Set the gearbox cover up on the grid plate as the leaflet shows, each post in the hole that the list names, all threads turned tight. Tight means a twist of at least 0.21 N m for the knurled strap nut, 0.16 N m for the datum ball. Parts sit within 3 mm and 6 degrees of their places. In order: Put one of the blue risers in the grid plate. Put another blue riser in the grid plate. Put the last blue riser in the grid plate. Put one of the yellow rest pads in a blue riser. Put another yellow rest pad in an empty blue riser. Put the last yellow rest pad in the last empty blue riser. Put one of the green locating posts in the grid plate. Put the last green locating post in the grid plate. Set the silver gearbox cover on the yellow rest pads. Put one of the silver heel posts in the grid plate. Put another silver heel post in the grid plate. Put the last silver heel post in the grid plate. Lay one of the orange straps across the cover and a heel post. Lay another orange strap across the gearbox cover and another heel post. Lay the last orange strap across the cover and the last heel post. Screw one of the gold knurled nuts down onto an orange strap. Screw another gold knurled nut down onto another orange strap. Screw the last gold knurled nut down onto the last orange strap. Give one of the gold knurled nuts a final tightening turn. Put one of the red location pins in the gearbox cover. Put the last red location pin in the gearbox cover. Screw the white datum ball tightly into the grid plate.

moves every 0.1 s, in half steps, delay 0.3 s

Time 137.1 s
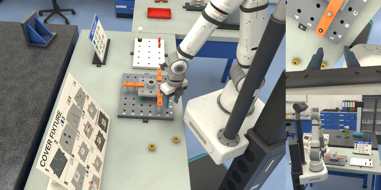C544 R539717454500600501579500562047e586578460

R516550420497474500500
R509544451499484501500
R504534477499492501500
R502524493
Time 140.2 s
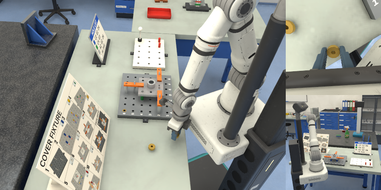C544 R544733430500600500554500584029e570586443

R456444612503484500500
R458458607503484500500
R462472598503486500500
R472496570503490500500
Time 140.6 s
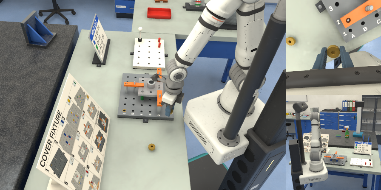C544 R535716454500600499544501590029e585578460

R483514543501494501500
R491518519
R495514507
hold
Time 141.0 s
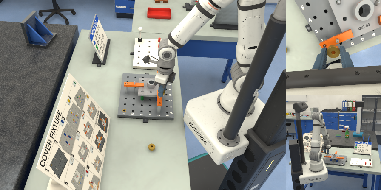C544 R528711471500600500537500593029e584579465

hold
hold
R501500499
R501502499
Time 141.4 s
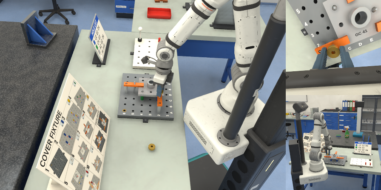C544 R527714473500600500535500594029e581580466

R501506499
R500508500
R500510500
R500512500
R500512500
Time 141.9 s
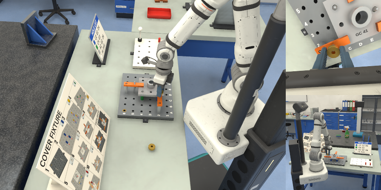C544 R527715473499600500535500594029e580580466

R500512500
hold
R500502500
hold
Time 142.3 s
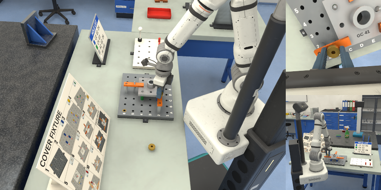C544 R527717473499600500535500594029e578581466

hold
R501500499499528499500
R501500499499562499500
R501500499500592500500
R501500499500608500500
